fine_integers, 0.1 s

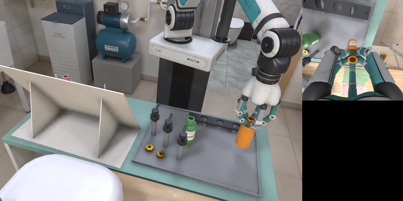R 482 451 157, 0 1 -100, 53 85 0, 21, tips 0 -18 146, 18 -6 146, 11 15 146, -11 15 146, -17 -6 145. Base. Camera 1134 447 634, -71 -38 -60, -50 86 5
48243,45097,15710,-8556,-30161,-89,2115,0,-1840,14599,1759,-581,14615,1104,1497,14627,-1139,1486,14607,-1737,-599,14542,0,0,0

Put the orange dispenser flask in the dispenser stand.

48225,45084,15715,-8554,-30159,-82,591,0,-1236,14299,893,-290,14194,502,691,14126,-539,884,14203,-1035,-380,14147,5,2,0
